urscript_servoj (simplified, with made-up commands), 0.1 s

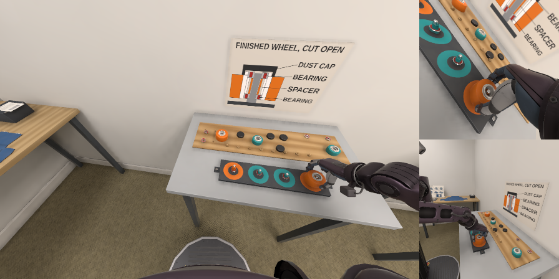R joints 65 104 -87 125 69 -34 22, 355 -374 901, 0 0 -100, 98 17 0, 52, tips 14 6 105, 20 71 105, 5 71 105, -9 35 47, -18 35 43. Torso joints 642. Base. Camera 128 -3 1360, 66 1 -75, 1 -100 0
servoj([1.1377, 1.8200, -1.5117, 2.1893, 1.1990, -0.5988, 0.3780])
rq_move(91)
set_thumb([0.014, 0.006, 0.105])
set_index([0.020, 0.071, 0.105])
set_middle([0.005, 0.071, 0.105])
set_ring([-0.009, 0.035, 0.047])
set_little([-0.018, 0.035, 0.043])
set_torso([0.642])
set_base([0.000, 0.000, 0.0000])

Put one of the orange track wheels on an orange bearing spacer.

servoj([1.1372, 1.8179, -1.5140, 2.1915, 1.1898, -0.5978, 0.3867])
rq_move(137)
set_thumb([0.014, 0.025, 0.103])
set_index([0.019, 0.062, 0.105])
set_middle([0.005, 0.061, 0.103])
set_ring([-0.009, 0.036, 0.047])
set_little([-0.018, 0.034, 0.043])
set_base([0.000, 0.000, -0.0001])
